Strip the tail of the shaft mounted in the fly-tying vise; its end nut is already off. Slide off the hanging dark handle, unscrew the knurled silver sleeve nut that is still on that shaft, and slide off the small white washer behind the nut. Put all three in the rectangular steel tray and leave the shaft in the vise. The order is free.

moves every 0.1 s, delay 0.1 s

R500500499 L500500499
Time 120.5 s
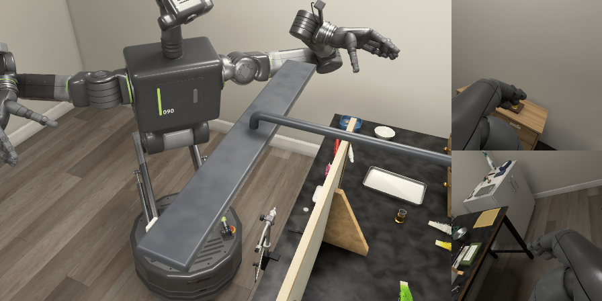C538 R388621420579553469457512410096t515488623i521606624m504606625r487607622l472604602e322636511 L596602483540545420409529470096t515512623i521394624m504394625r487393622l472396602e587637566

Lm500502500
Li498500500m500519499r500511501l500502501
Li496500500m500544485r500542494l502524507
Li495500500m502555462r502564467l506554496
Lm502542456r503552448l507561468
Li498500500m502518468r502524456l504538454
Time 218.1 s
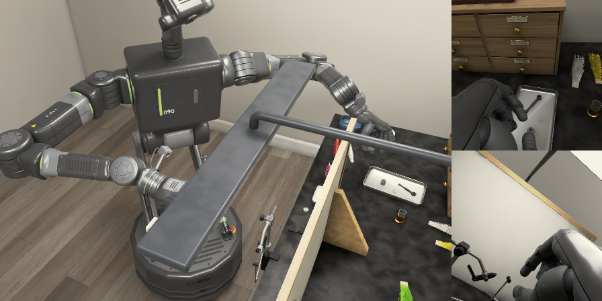C538 R490658394560576475568436464005t515532625i516561626m507544575r490540566l478539559e368640430 L614678478500585448400501500007t517469606i518437608m507456574r490460566l479460559e579652581

done
